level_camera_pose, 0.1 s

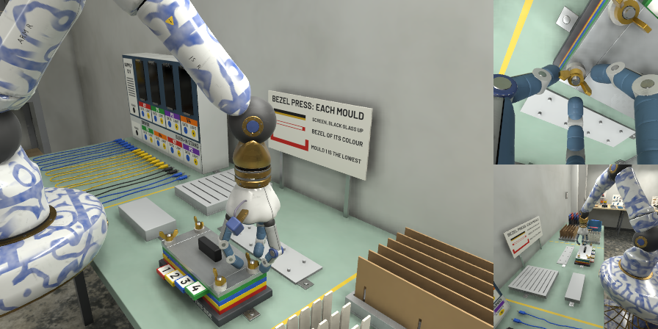R 4 393 567, -1 100 0, -66 -1 75, 36, tips 0 -26 147, 23 13 146, -23 13 146. Base. Camera 473, -1 35 94, 100 2 0
R501598392499600500434499575036t500500500i500500500m500500500 B500500500

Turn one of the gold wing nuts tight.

R501598392500600500434500575035t500501500i499500500m501499500
